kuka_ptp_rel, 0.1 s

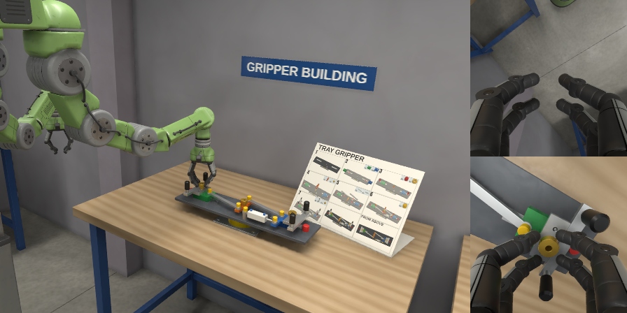R joints 3 25 28 46 137 124 14, 617 -224 962, 0 0 -100, -50 86 0, 18, tips 18 -17 146, 18 17 147, -18 17 147, -18 -17 147. L joints 31 -8 49 78 106 164 41, 426 402 1011, 0 0 -100, -83 55 0, 23, tips 19 19 146, 18 -19 146, -18 -19 146, -18 18 146. Torso joints 836. Base. Camera -465 -1075 1534, 80 52 -32, 56 -83 4

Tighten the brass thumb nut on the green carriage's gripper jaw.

R: PTP_REL {A1 -0.01, A2 -0.47, A3 1.29, A4 -1.11, A5 0.24, A6 -0.48, A7 -11.50}
